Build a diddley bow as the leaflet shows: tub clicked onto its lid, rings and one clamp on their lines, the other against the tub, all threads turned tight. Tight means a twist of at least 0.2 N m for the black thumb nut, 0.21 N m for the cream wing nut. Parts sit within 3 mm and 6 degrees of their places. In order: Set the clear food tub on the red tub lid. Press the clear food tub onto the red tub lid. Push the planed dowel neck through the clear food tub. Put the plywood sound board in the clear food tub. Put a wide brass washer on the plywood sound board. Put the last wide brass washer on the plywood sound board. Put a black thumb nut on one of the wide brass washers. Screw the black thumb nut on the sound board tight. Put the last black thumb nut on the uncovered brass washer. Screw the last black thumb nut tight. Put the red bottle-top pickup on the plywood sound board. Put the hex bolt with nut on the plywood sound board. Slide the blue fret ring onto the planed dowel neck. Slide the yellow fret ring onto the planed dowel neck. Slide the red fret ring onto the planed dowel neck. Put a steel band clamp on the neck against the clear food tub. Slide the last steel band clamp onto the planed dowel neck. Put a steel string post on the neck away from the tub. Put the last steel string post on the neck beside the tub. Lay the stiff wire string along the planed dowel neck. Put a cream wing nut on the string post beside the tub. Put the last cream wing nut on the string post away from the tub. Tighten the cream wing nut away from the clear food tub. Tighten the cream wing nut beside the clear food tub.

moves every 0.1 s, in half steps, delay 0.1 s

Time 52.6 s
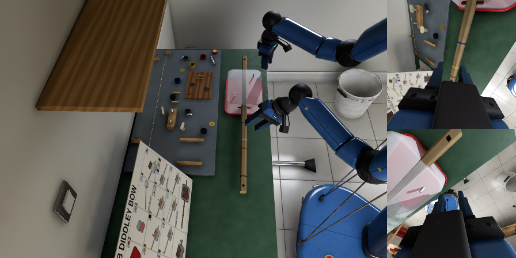C554 R563765528501600500554500584033e624708477 L537756441435576506576565492040e614717368

hold
L498500500
hold
hold
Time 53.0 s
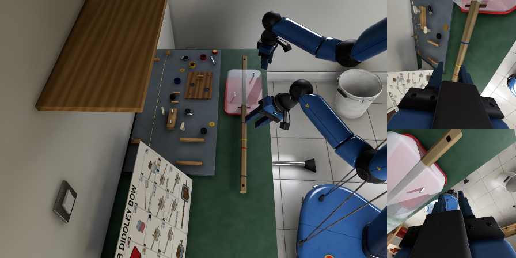C554 R563765529501600500554499584033e624708477 L536755441435576505576565492040e614717369

hold
L502500498
L504498497
hold
hold
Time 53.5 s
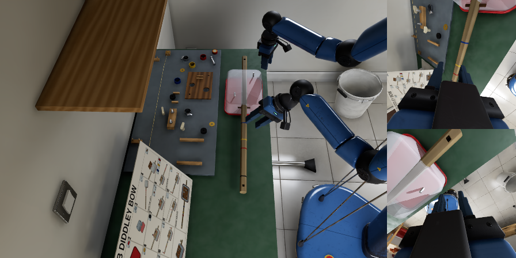C554 R563765529501600500554499584033e624708477 L537754441435576505576565492040e614717368

L500500500
hold
B501498503
B504490511
B509478522
B515467534
